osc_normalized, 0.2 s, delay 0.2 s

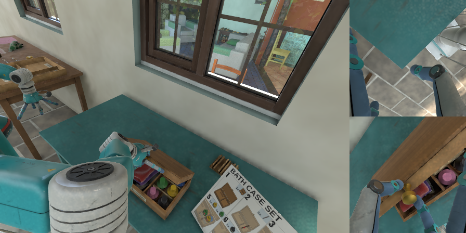R 431 -381 236, 58 0 -82, -82 1 -58, 23, tips 0 -18 123, 96 0 109, 0 19 123, -96 0 108. L 326 337 158, 0 -13 -99, 0 -99 13, 84, tips 0 15 123, 94 0 111, 0 -83 118, -96 0 108. Base. Camera 109 -699 811, 67 42 -61, 59 -80 10

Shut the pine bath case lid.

[-0.046, 0.001, -0.049, -0.007, -0.042, -0.001, 0.66, 0.000, 0.000, 0.000, 0.000, 0.000, 0.000, 0.000, 0.000, 0.000, 0.000, 0.000, 0.000, 0.000, 0.000, 0.000, 0.000, 0.000, 0.000, -0.33, 0.000, 0.000, 0.000, 0.000, 0.000, 0.000, 0.000, 0.000, 0.000, 0.000, 0.000, 0.000, 0.000, 0.000, 0.000]
